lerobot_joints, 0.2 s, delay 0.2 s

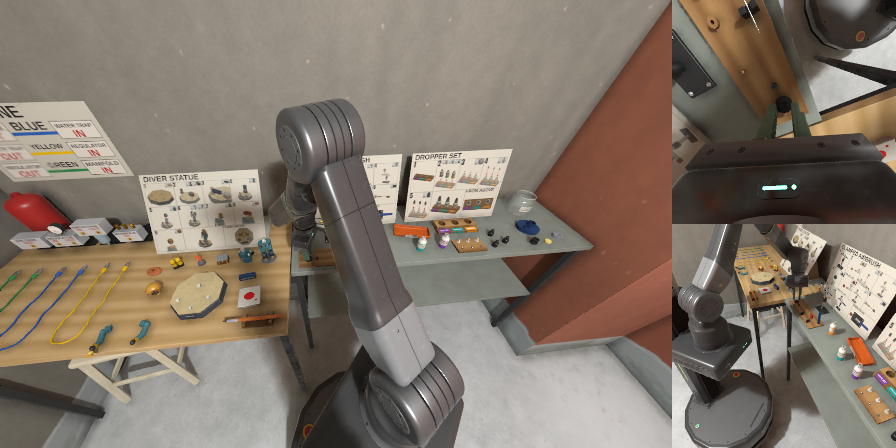R joints -73 45 89 0 46 -40, 269 453 41, 0 0 -100, -92 -38 0, 20. Torso joints 433. Base. Head 36 42. Camera -103 52 681, 60 44 -67, 59 -80 0
{"j1.pos": -72.7, "j2.pos": 45.3, "j3.pos": 88.8, "j4.pos": 0.0, "j5.pos": 46.2, "j6.pos": -40.0, "grip.pos": 18, "t1.pos": 433.0, "forward.pos": 0.0, "left.pos": 0.0, "turn_left.pos": 0.0, "pan.pos": 36.4, "tilt.pos": 42.3}

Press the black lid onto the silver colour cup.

{"j1.pos": -72.7, "j2.pos": 46.6, "j3.pos": 89.0, "j4.pos": 0.0, "j5.pos": 44.6, "j6.pos": -39.9, "grip.pos": 18, "t1.pos": 433.0, "forward.pos": 0.0, "left.pos": 0.0, "turn_left.pos": 0.0, "pan.pos": 36.4, "tilt.pos": 42.2}
